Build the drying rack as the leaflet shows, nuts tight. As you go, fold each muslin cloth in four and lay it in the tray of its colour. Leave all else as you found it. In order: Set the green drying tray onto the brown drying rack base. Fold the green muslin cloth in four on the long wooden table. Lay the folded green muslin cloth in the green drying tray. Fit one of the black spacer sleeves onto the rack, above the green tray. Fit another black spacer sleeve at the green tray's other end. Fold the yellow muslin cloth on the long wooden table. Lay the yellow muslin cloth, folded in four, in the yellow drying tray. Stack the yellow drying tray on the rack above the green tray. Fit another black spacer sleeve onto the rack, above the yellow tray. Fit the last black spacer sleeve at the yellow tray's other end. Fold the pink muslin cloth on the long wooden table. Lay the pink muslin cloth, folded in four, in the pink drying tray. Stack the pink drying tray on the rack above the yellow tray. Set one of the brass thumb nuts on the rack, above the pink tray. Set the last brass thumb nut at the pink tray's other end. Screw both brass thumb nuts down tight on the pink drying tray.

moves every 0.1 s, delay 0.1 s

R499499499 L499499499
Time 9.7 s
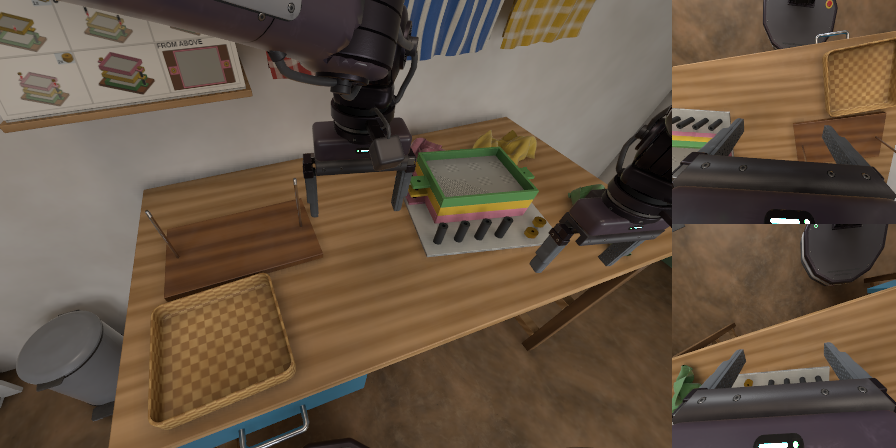C548 R595600318500600500401500489110e616510249 L507577327500600500401500489110e455487263 E494548

E510491
E535468
E568438
E597413
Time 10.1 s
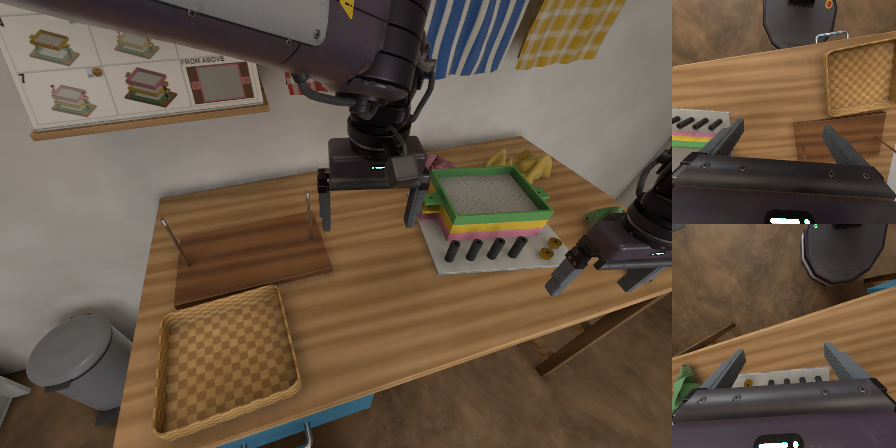C544 R602601310500600500400500497110e618511239 L515578325500600500400500497110e458488265 E498543

E610401
E603408
E577431
hold
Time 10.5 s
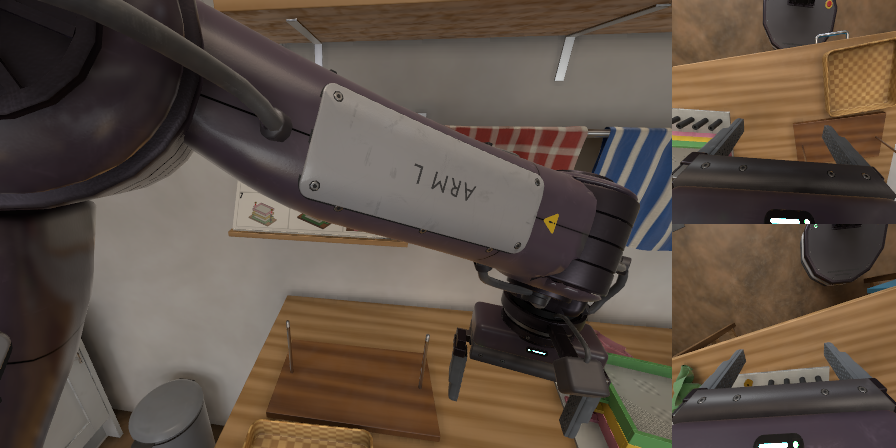C523 R626610261500600500407500536110e612519190 L551586309500600500407500536110e475497276 E521523

hold
hold
hold
hold
hold
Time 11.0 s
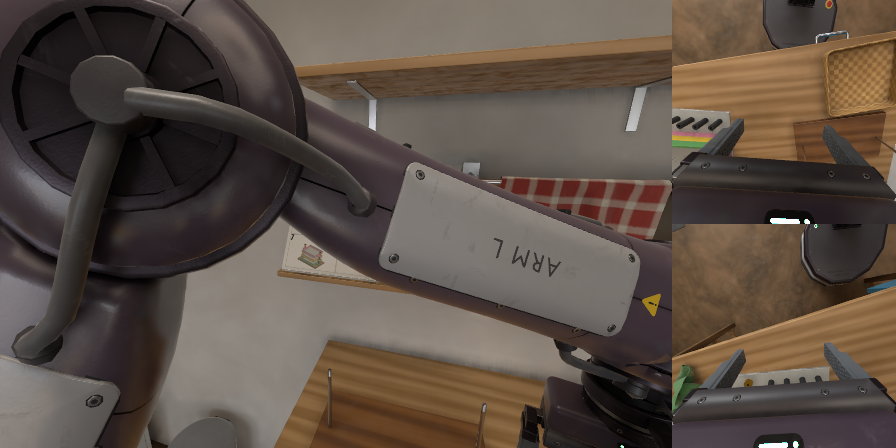C515 R629613242500600500413500550110e606523173 L563590300500600500413500550110e483500279 E530515

hold
L495500502500497499500
L491501505500493499500
L487502509501490498500
L485502512501488498500
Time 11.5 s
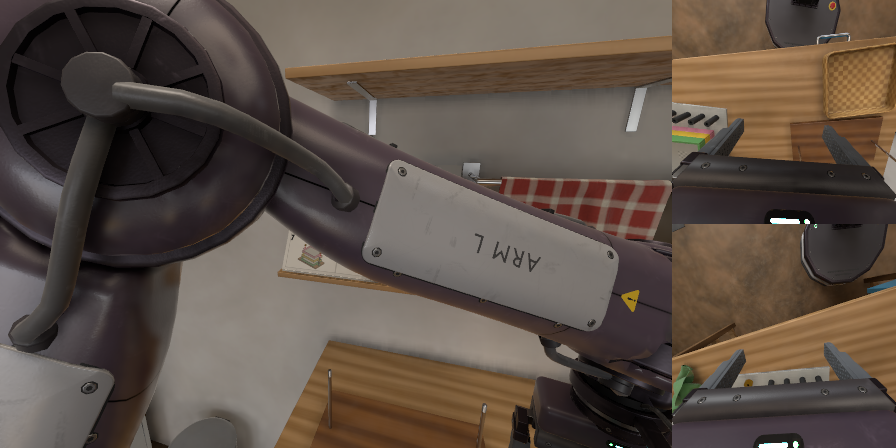C515 R629613242500600500413500550110e606523173 L562590301500600500411500545110e482500281 E530515

L483503514501485498500
L482503515501484497500
L481503515501484497500e485501515
L481503515501483497500e485504519
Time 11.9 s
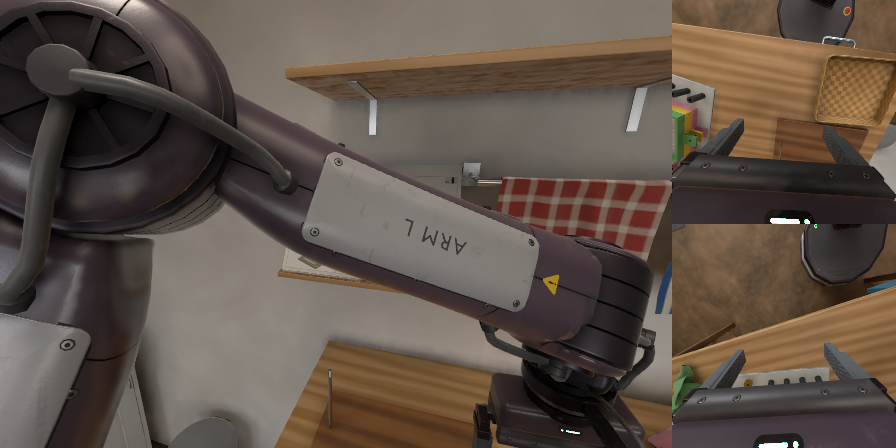C515 R629613242500600500413500550110e606523173 L555592308504600502403503525110e475499285 E530515

L481503515501483498500e485506521
L481503515501484498500e485507521
L482503515501484497500e485508520
L481503515501484497500e484509520
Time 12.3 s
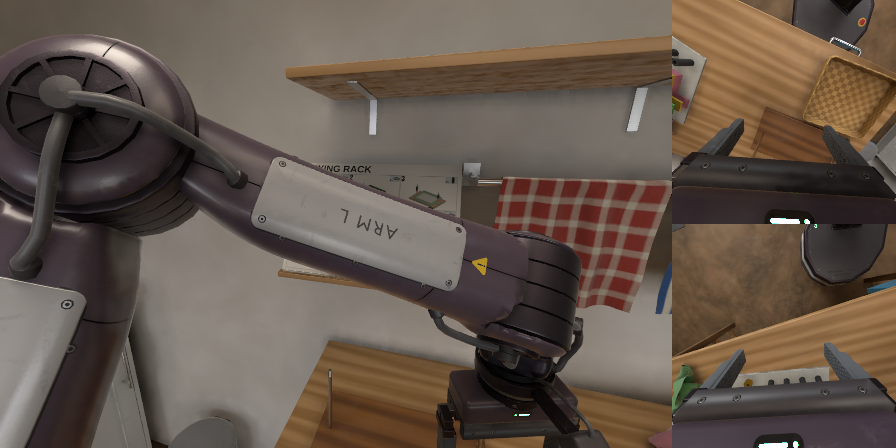C515 R630613242500600500413500550110e606523173 L548593314507600505400507500110e467500293 E530515

L481503515501484498500e485510520
L481503515501483498500e485510518
L482503515501483497500e485509514
L481504515501484497500e485510514
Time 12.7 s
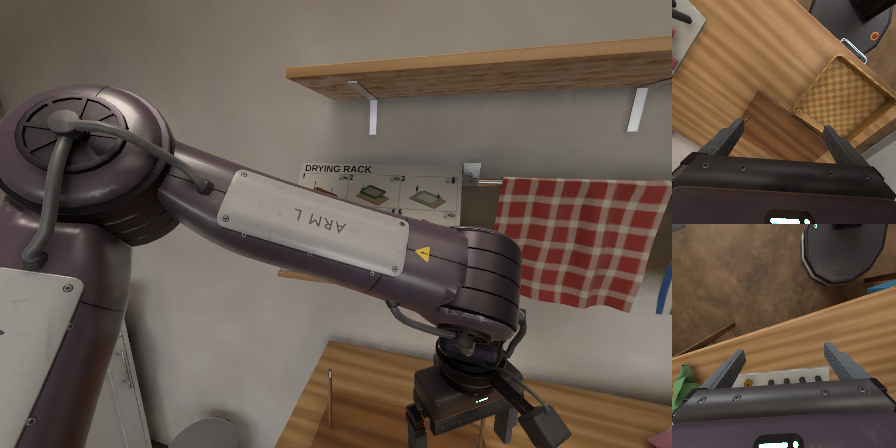C515 R630613241500600500413500550110e606523173 L539595322510599509405512472110e459504302 E530515

L481503515501484498500e485511515
L481503516501483498500
L481503516501483497500
L481503515501484497500e485510510
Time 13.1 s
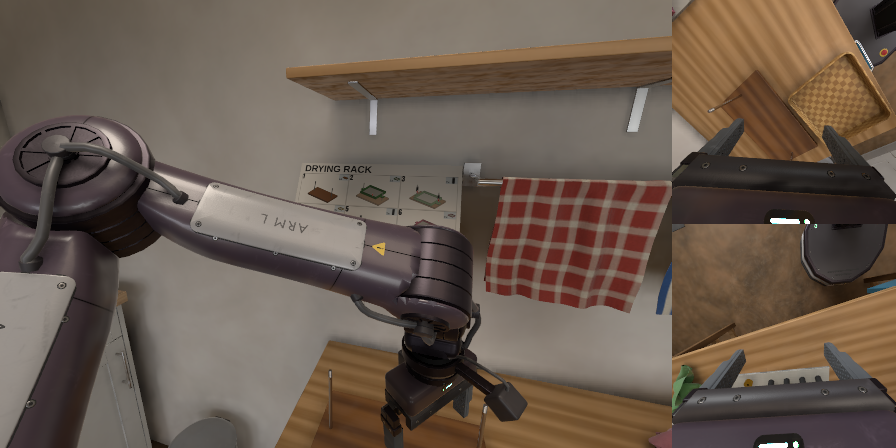C515 R630613241500600500413500550110e606523173 L532597328510599512414515452110e451509307 E530515

L481503515501484498500e485514512
L481503516501484498500e486512509
L480503515501484497500
L480502514501484496500
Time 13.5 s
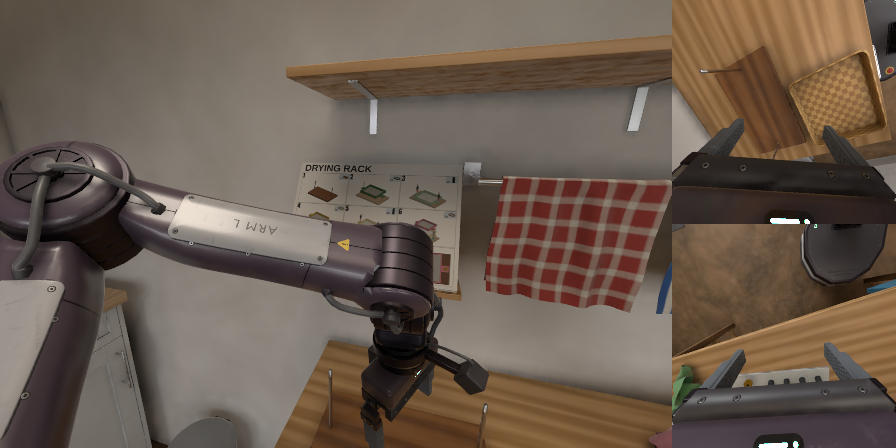C515 R630613241500600500413500550110e606523173 L524598335511598516429519432110e444513311 E530515

L478502512500484496500
L478502511499484495500
L478502511499484494500
L478501512499484494500
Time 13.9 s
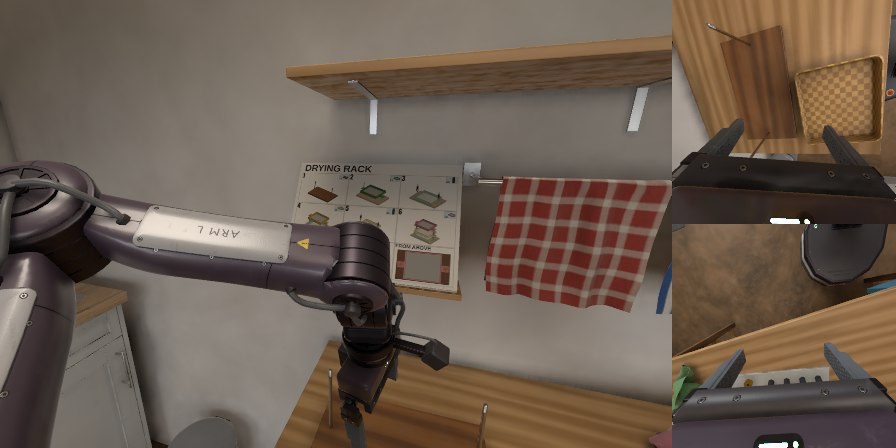C515 R630613241500600500413500550110e606523173 L515599342514597519452523415110e434517312 E530515

L477501512499484495500
L478501511499484495500
L478501511499485494500
L478502511500485494500
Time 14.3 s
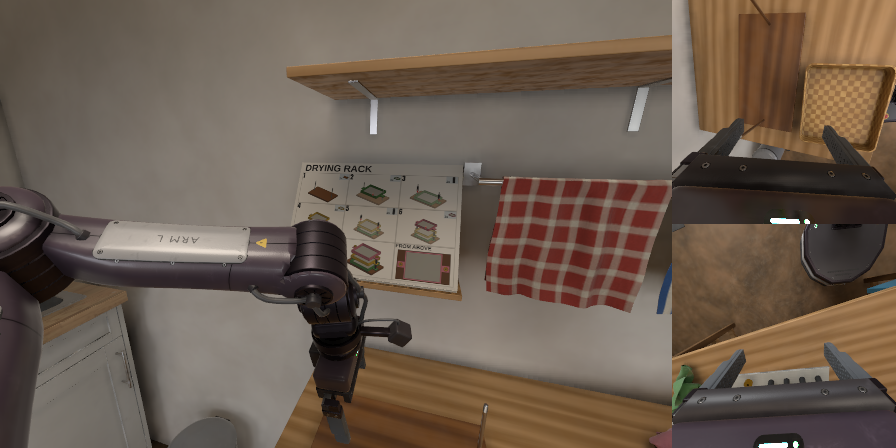C515 R630613241500600500413500550110e606523173 L506600346516596521473525407110e424523312 E530515

L478502511500484495500e480518500
L478501511499484495500e481519500
L478501511499484495500e481516497
L478502511499484495500
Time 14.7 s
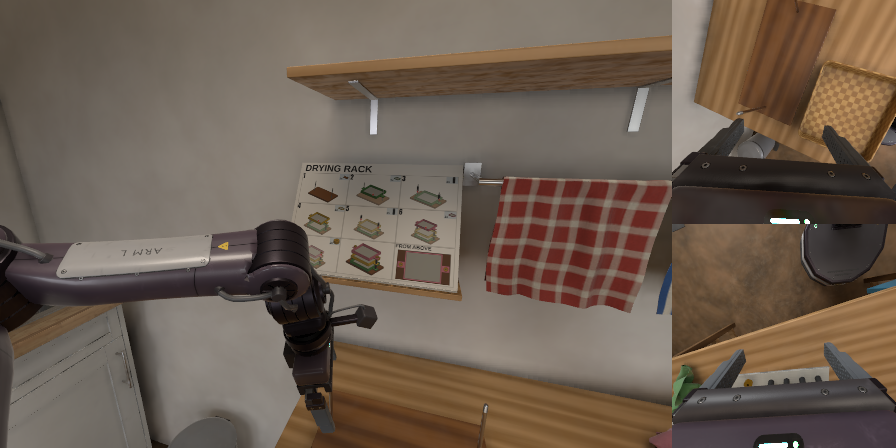C515 R630613241500600500413500550110e606523173 L497601352519595524499525403110e414531311 E530515

L478501511499484494500
L478501512500484494500
L477501511499485495500
L478501511499485495500
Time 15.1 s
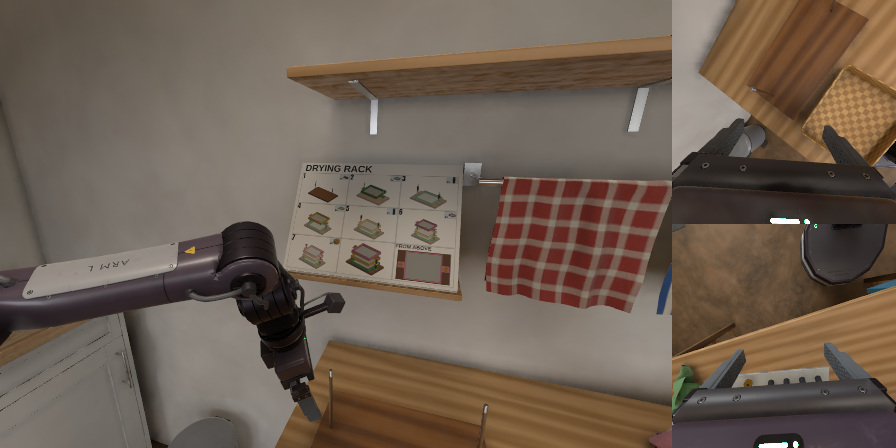C515 R630613241500600500413500550110e606523173 L488602357521594528524523406110e405539308 E530515

L478501511499484495500
L478501511499484495500
L478501511500484495500
L478501511500484494500
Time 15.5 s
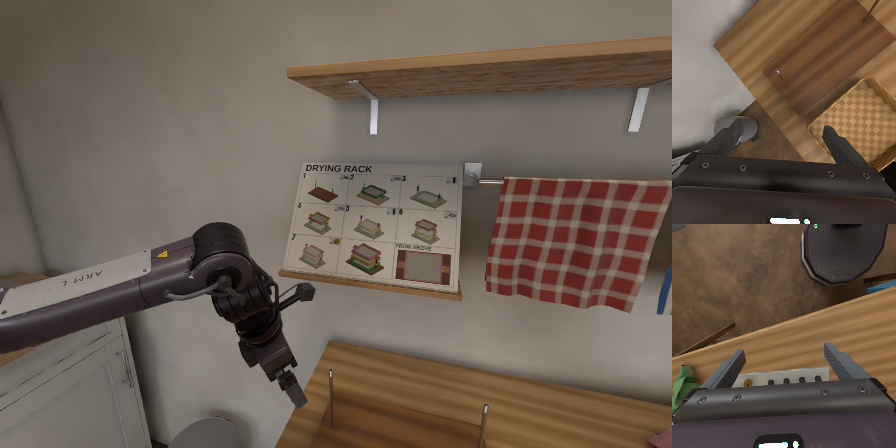C515 R630613241500600500413500550110e607523173 L477603363522592532551517415110e399546306 E530515

L479501510499485495500
L482501509499487496500
L486501507500490497500
L489500505500493497500
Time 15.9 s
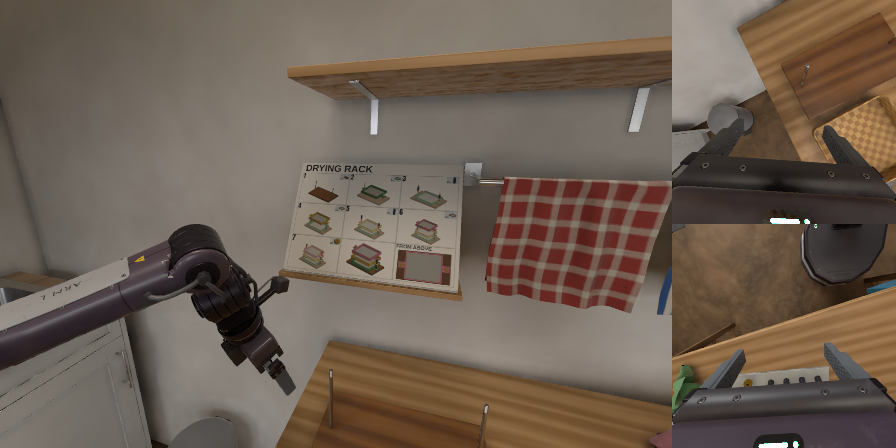C515 R630613241500600500413500550110e607523173 L469603367521591535568512428110e395553303 E530515

L494499502500496498500
hold
hold
hold
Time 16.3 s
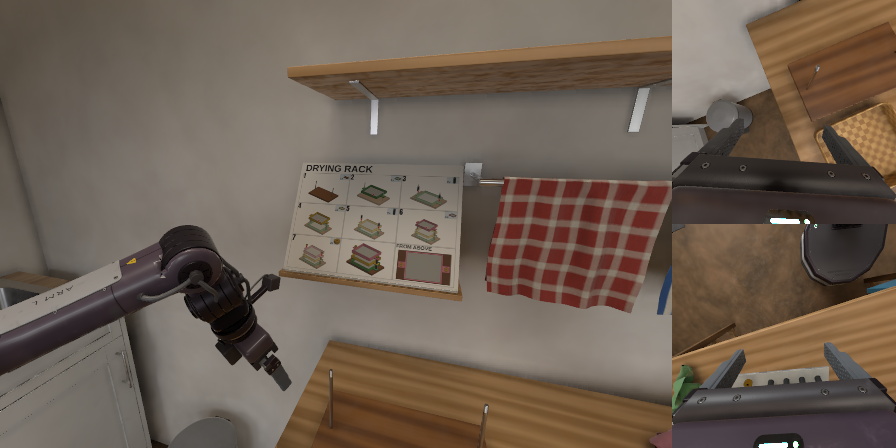C515 R630613241500600500413500550110e607523173 L467603369522591537572510432110e394556302 E530515

hold
hold
L500499498
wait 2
L499499499
hold
E492504
E470515
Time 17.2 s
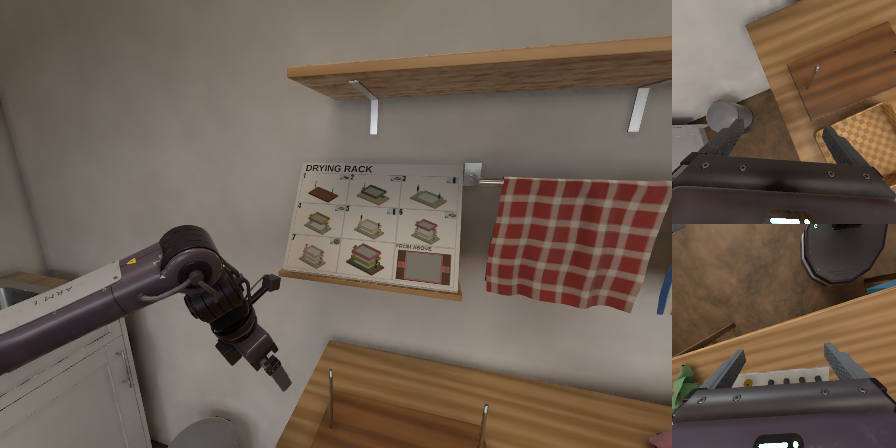C515 R630613241500600500413500550110e607523173 L467603368521591537572510432110e394556302 E530515

E438532
E405549
E381562
E370568
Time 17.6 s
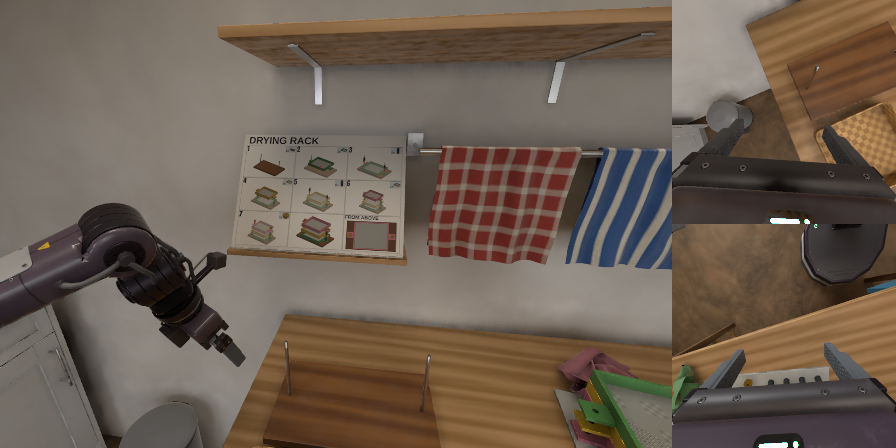C520 R626611262500600500407500535110e614521191 L445601361515591540582510444110e383554284 E521520

E374566
E392556
E423539
hold
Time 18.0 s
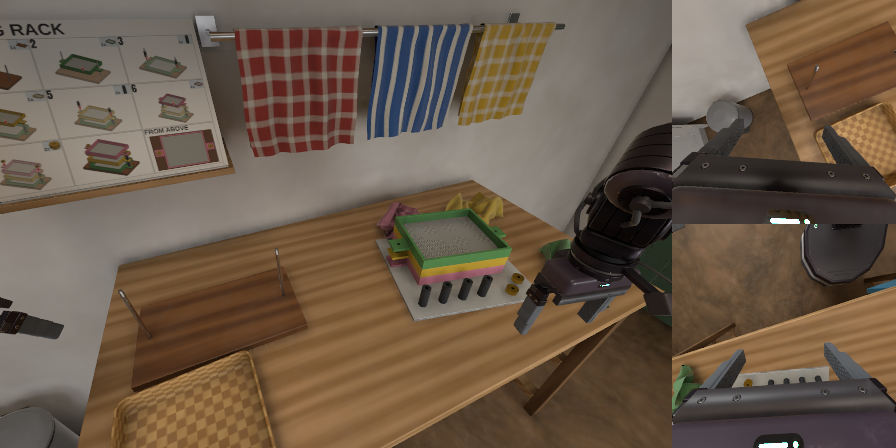C538 R584603328500600500403500476110e614513262 L378594308490591541599510500110e371547209 E486538

hold
hold
hold
hold
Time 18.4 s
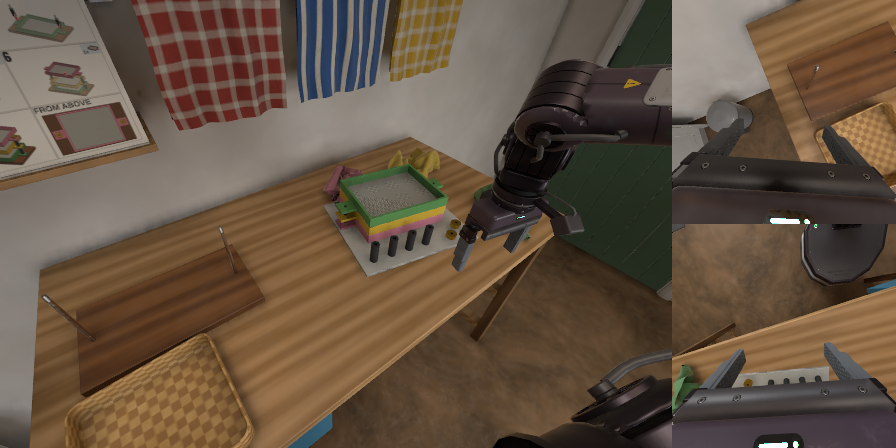C542 R568602340500600500407500463110e607512279 L367592290485591539598510515110e375545191 E478542

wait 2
E507506
E530523
E562546
E590567
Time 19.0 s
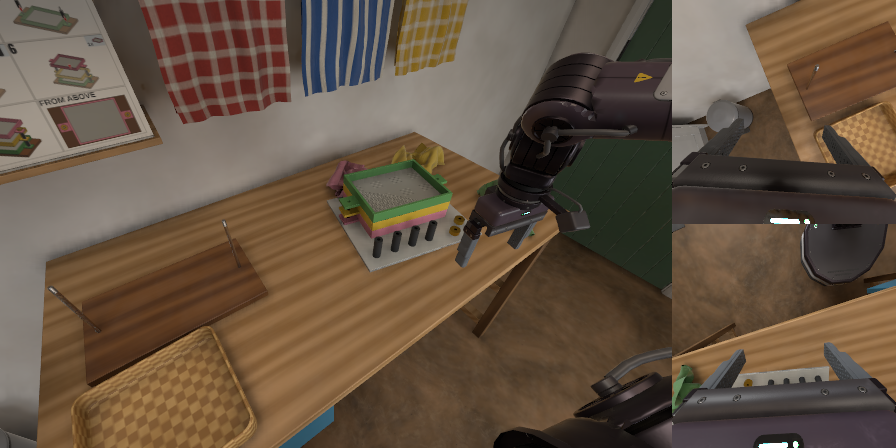C544 R572601338500600500406500466110e609511276 L370592295486591540599510511110e374544196 E480544

E602577
E594571
E566549
hold
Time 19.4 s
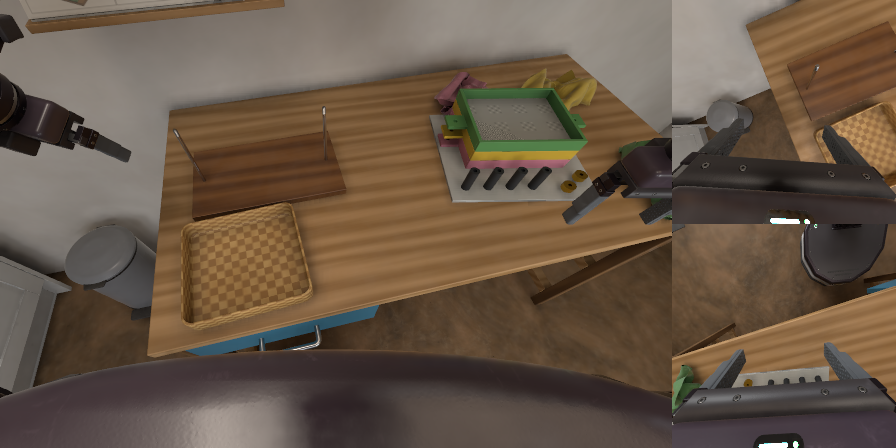C561 R609595306500600500400500505110e619505234 L406586345503591542595510472110e371539252 E503561

hold
hold
hold
hold
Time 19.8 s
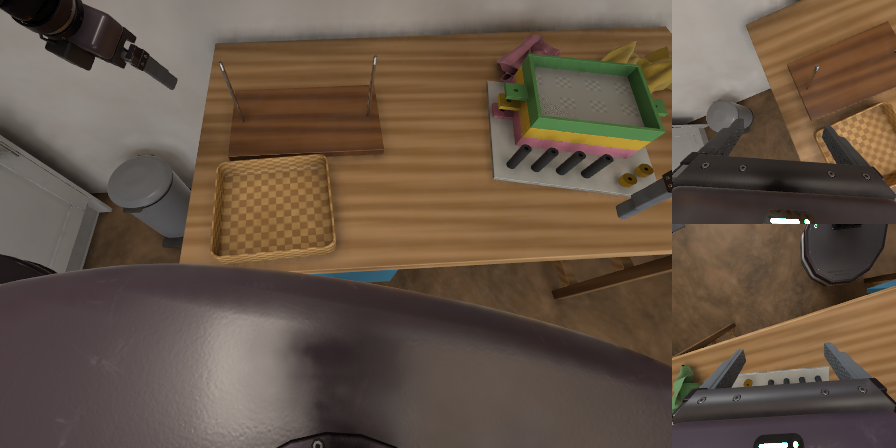C566 R617594293500600500402500517110e618504221 L420584357508591542591510460110e374537270 E510566

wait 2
B500498500
B501494501
B502488502
B504482503
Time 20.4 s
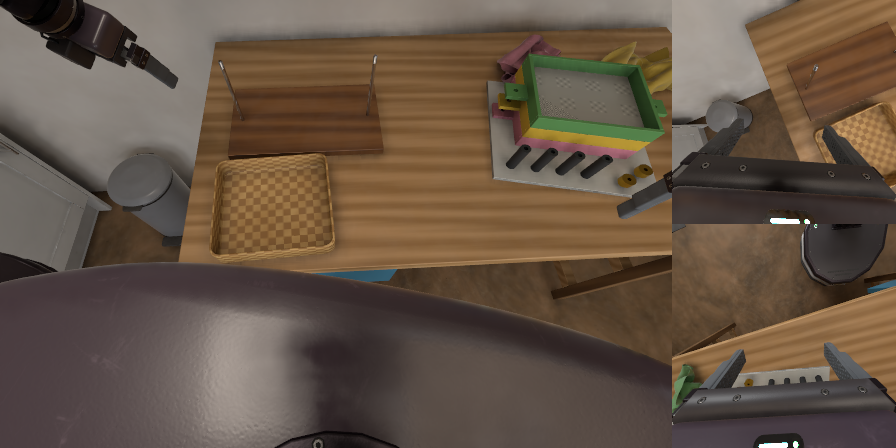C566 R617594293500600500402500517110e618504221 L420585357508591542591510460110e374537270 E510566

B505477504
B505471505
B506466506
B507462507
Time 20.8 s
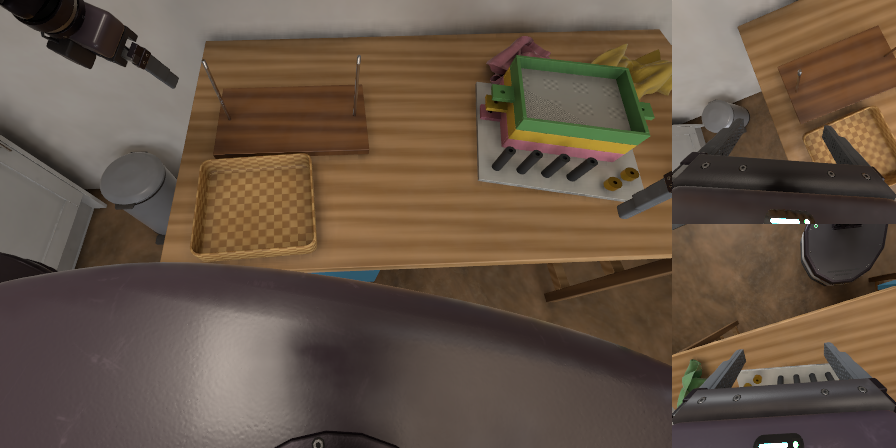C566 R617594293500600500402500517110e617504221 L421585357508591542591510460110e373537270 E510566

B508458508
L501499499 B509453509
B510449509
B511445510
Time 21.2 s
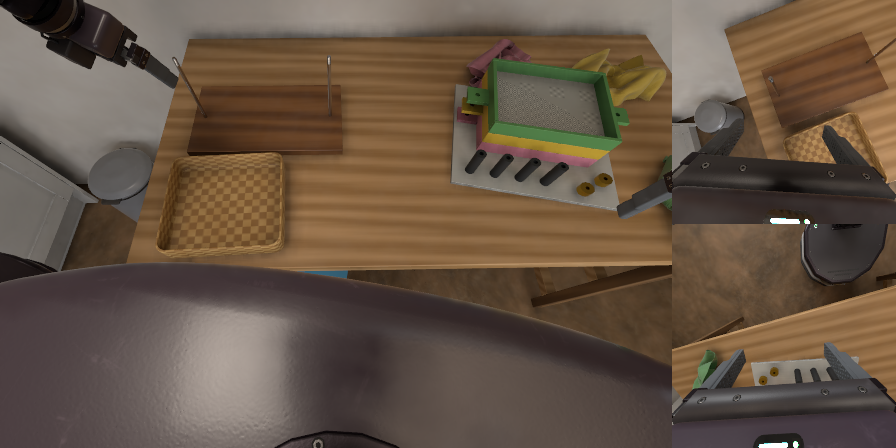C566 R617594293500600500402500517110e616504221 L420585357508591542591510460110e372537271 E510566

B511442510
B512439511
B512437511
B513434512
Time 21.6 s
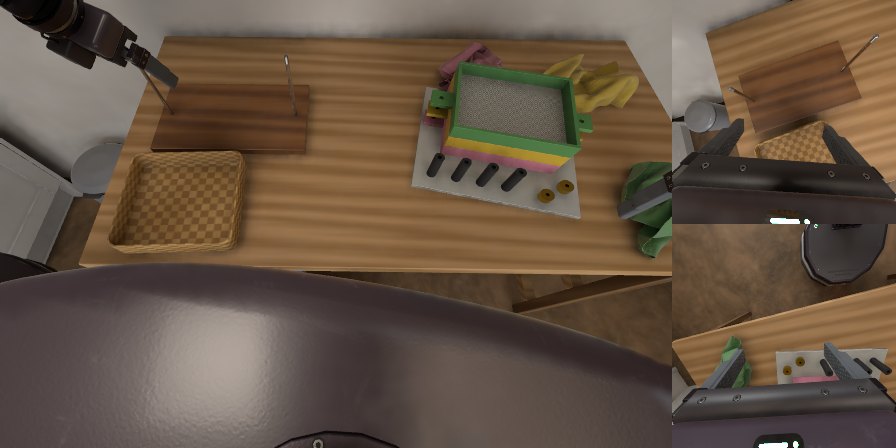C566 R617594293500600500402500517110e615504221 L420585357508591542591510460110e371537271 E510566

B513433512
B513432512
B513431512
B513431513
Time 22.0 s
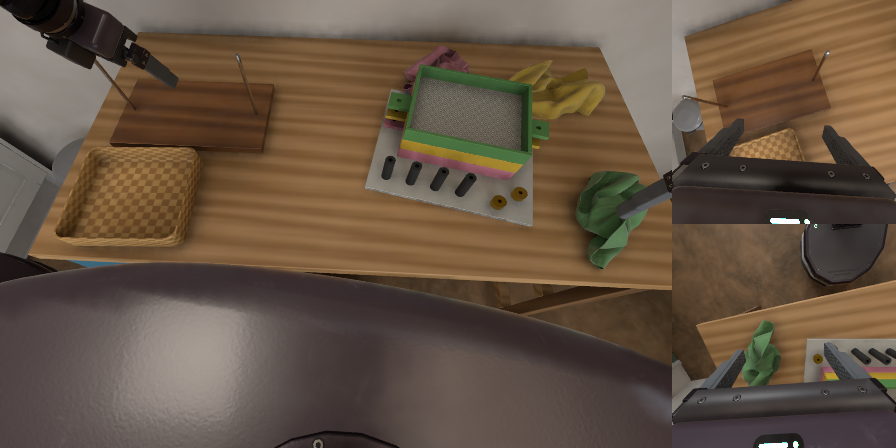C566 R617594293500600500402500517110e614504221 L420584357508591542591510460110e371537271 E510566

B514431513
B514432512
B513433512
B512435512
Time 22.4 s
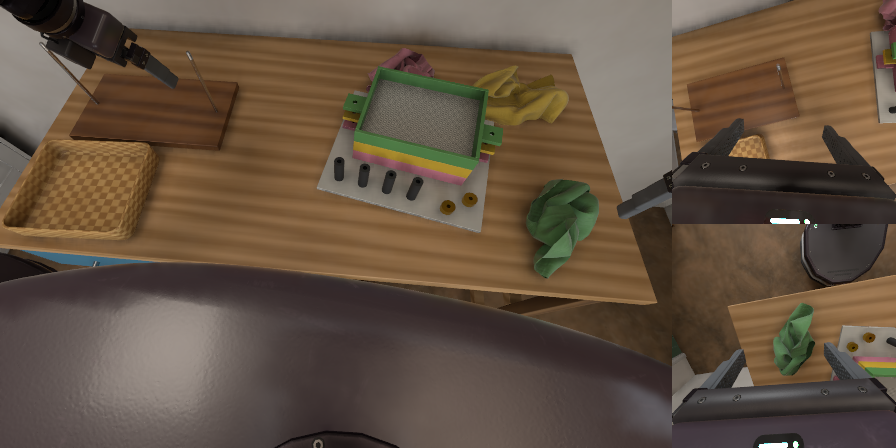C566 R617594293500600500402500517110e614504221 L420584357508591542591511460110e371537271 E510566

B512437511
B512439511
B511442511
B511445510
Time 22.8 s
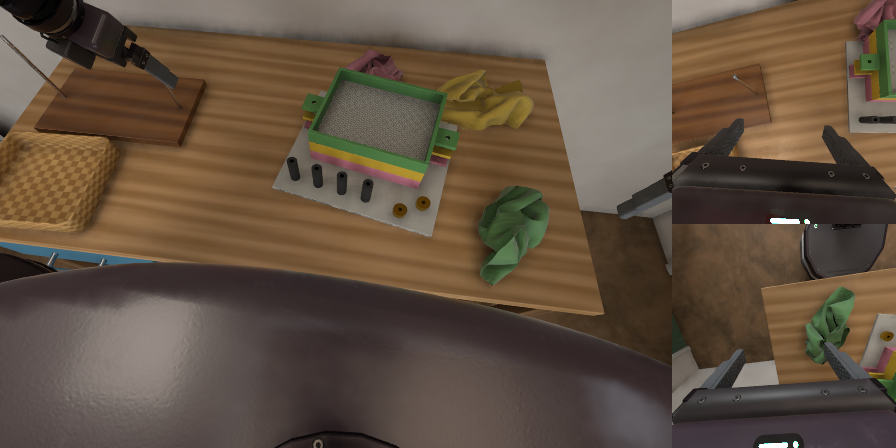C566 R617594293500600500402500517110e615504221 L420584357508591542591511460110e371537271 E510566

B510449509
B509453508
B508457507
B507461507
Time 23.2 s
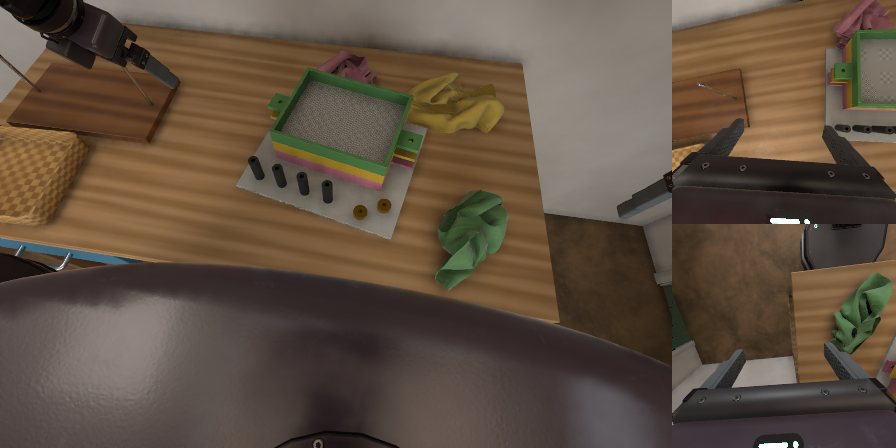C566 R617594293500600500402500517110e618504221 L420584357508591542591511460110e374537270 E510566

B506466507
B505472505
B504477504
B503482503
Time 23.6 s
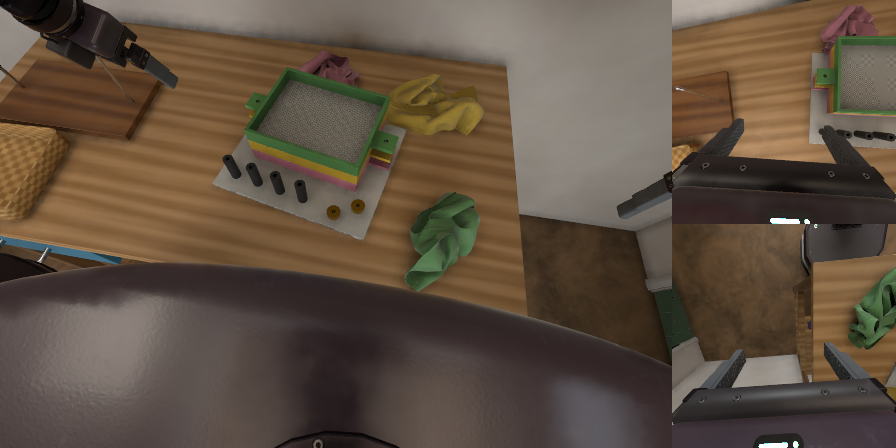C566 R617594293500600500402500517110e617504221 L420584357508591542591511460110e373537270 E510566

B503488502
B502494501
hold
hold
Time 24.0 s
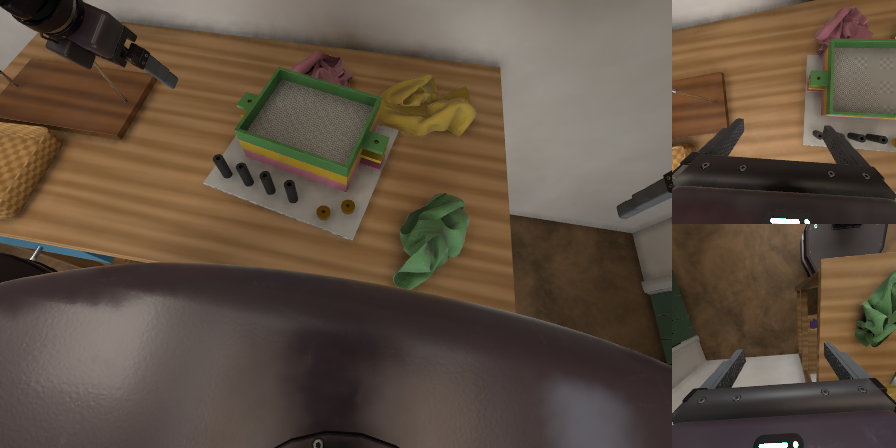C566 R617594293500600500402500517110e617504221 L420584357508591542591511460110e373537270 E510566

hold
hold
hold
E499499
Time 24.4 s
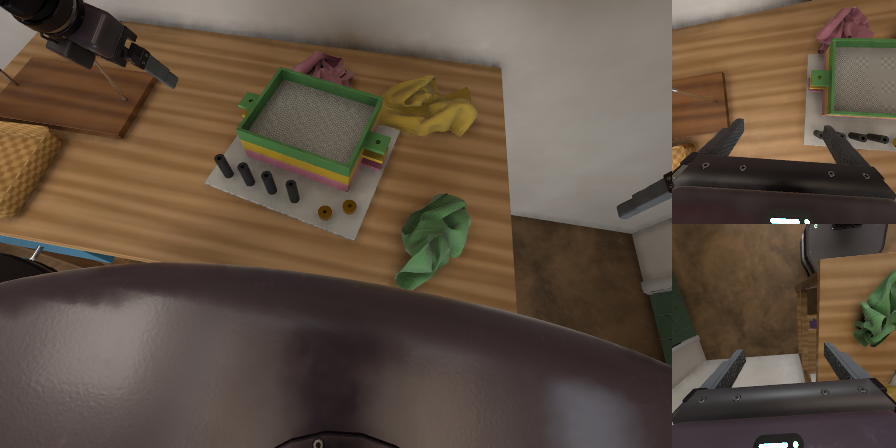C566 R617594293500600500402500517110e618504221 L420584357508591542591510460110e374537270 E510566

E491484
E478459
E466435
E463429
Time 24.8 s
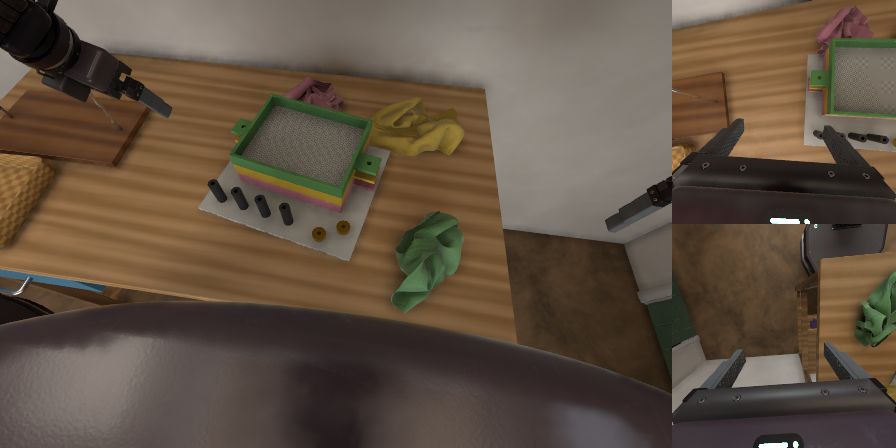C560 R614596298500600500401500512110e619505226 L414586351506591542593510465110e373539261 E507560

E471445
hold
hold
hold
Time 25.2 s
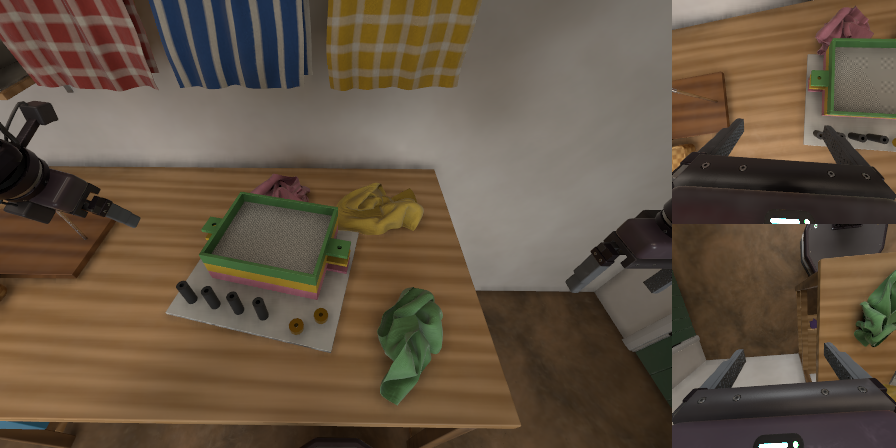C548 R605600307500600500400500500110e619510236 L400590336501591542597510476110e370543243 E500547

hold
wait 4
R500500499
R500501499501499501500
R500502499502498503500
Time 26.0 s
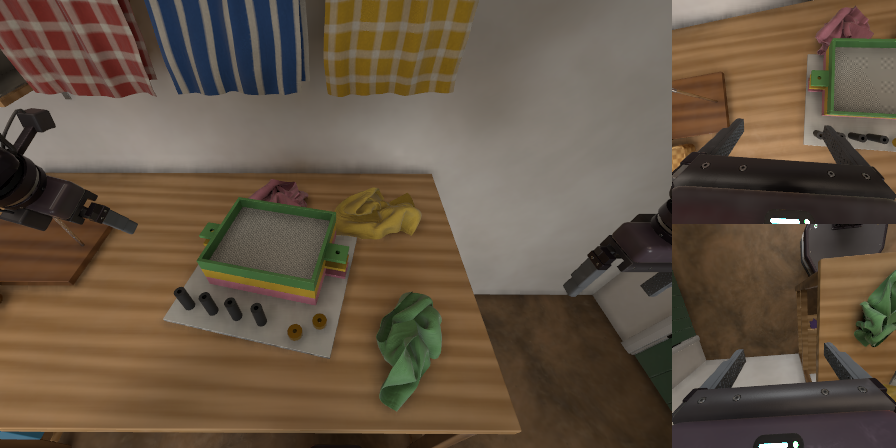C547 R605600308500600500400500500110e619510237 L400590336500591542597510477110e370543242 E500547

R500502499503497503500
R499503499503497504500e508513494
R498505500503496504500
R496506502504494505500e510518494
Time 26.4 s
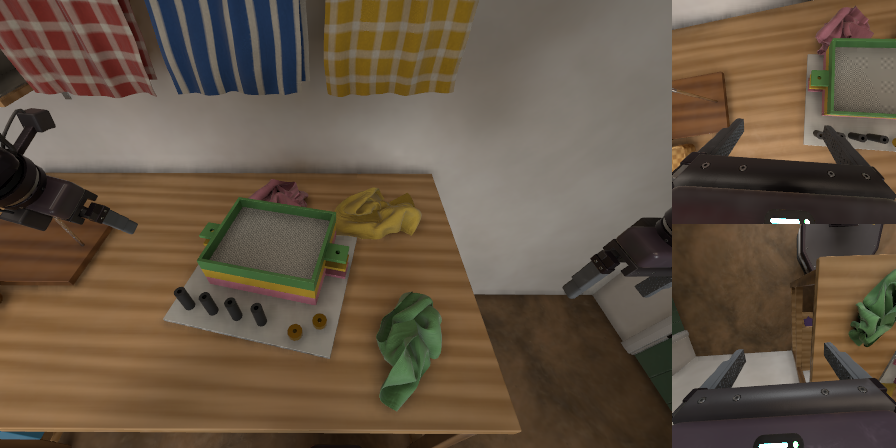C547 R604601308494600504400494495110e621514234 L400590336500591542597510477110e370543242 E500547

R494507503505493506500e511521493
R491508503506492506500e511523493
R488509505507491506500e510524495
R484509507507490507500e511529498
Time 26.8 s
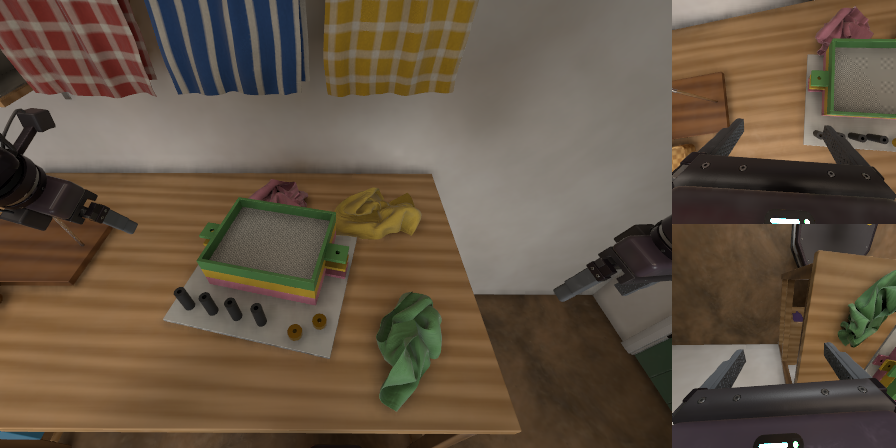C547 R601605310485598511402487483110e625522230 L400590336500591542597510477110e370543242 E500547

R479509509507488507500e511532501
R475509511508486507500e510533503
R471508512509484507500e508534507
R466506514510483507500e506535512
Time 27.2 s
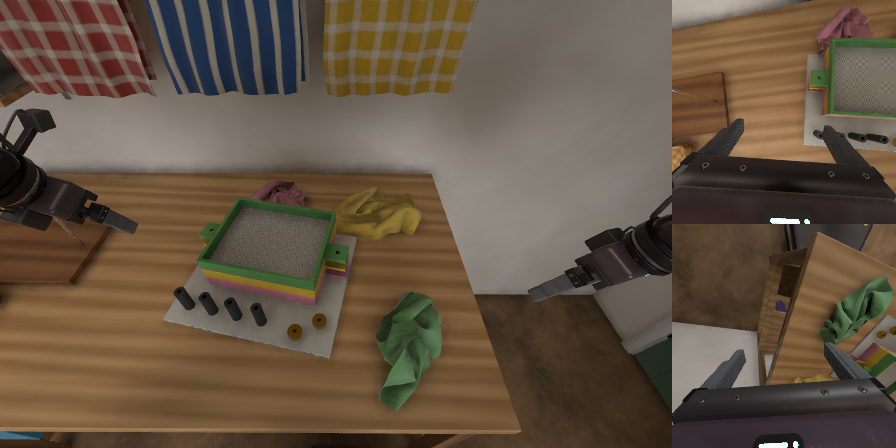C547 R593609314473595517408480465110e630535230 L400590336500591542597510477110e370543242 E500547

R461505515510482506500e504534518
R456503515511481505500e502532523
R453501514511479504500e500531525
R450498514512478503500e497526531 Le501498501
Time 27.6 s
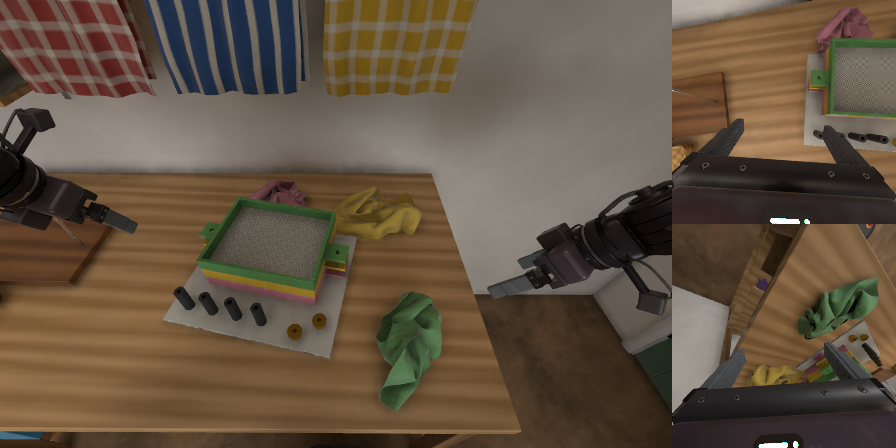C547 R576611321459589521424479439110e632549237 L400590336500591542597510477110e370543242 E500547

R448496512512477501500e495520536
R446493510513475499500e491517541
R446491508513474498500e488511543
R447490505514474496500e486503542
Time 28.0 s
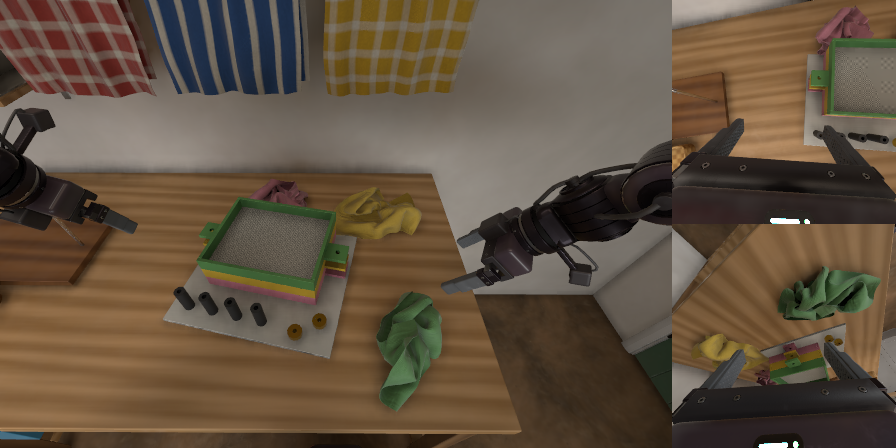C547 R550609327449584520456494410110e629559251 L400590336500591542597511477110e370543242 E500547

R451489503515474494500e484496541
R454490500515474492500e481490542
R458490498515474490500e479483540
R463491497516474489500e478479536
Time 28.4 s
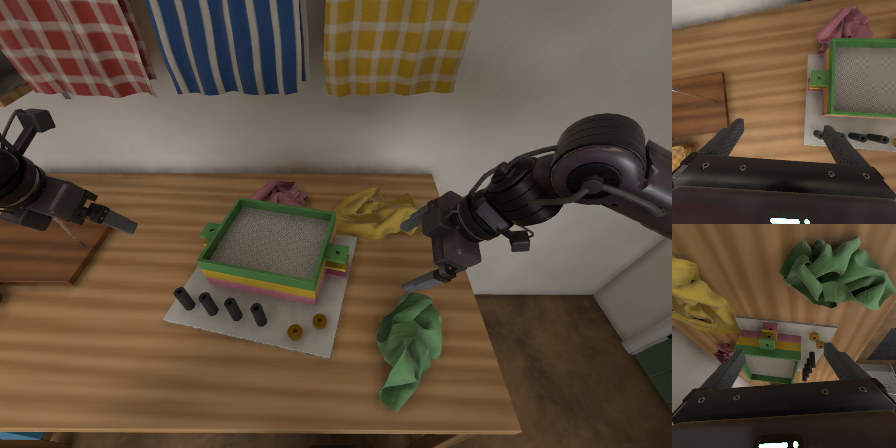C547 R529605328451585518496518402110e622557270 L400590336500591542597510477110e370543242 E500547

R469493497516474487500e476475533
R475495497516475485500e473470530
R481496498515477484500e473466525
R487496499515478483500e472464520
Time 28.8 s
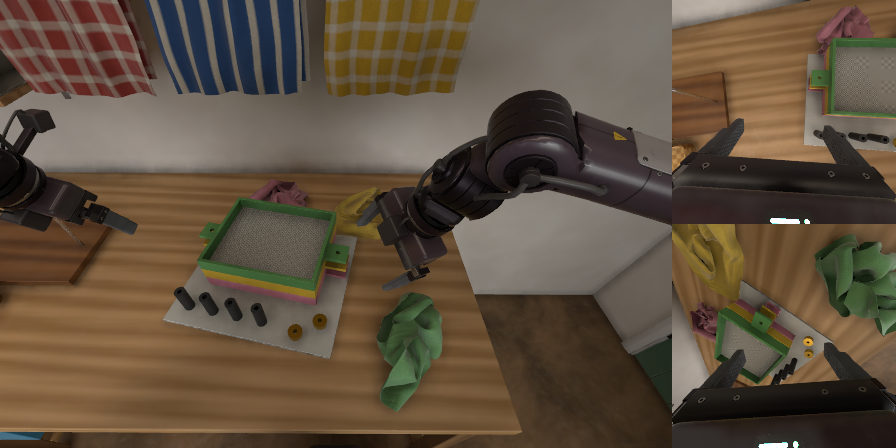C547 R516603327462590522539537415110e612546284 L400590336500591542597510477110e370543242 E500547

R493496501515480482500e473464515
R499496503515481482500e473464510
R503496506514483482500e474463505
R507495508513485482500e474465502
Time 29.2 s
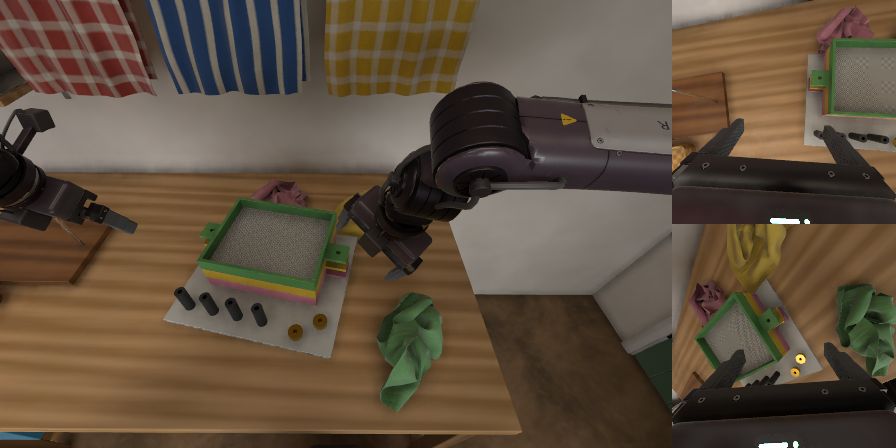C547 R513602328477592532568538438110e600530291 L400591336500591542597510477110e370543242 E500547

R510493509512487482500e475468499
R512492510511488483500e477470496
R513491511511490483500e477472495
R513490511510492484500e478476495
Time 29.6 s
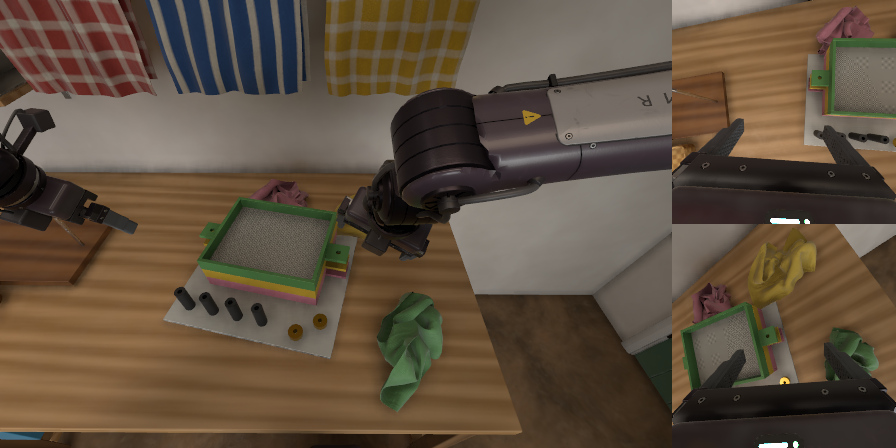C547 R517599334496588547590524463110e590515290 L400591336500591542597510477110e370543242 E500547

R513490510508493486500e481479494
R513490509507494488500e485482493
R513490508506496490500e486485493
R511491506505497491500e488488494
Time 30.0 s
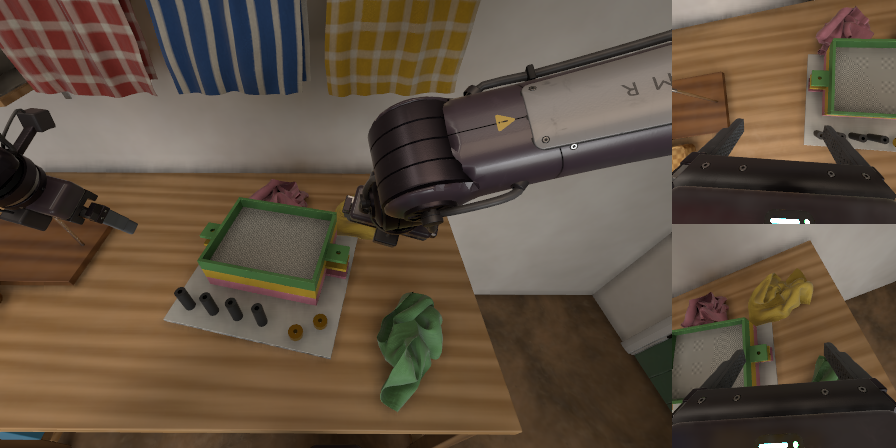C547 R522595338507582557596510474110e582506287 L400591336500591542597510477110e371543242 E500547

R509492504504497493500e490491495
R506495503503498495500
R504497502502499497500
hold
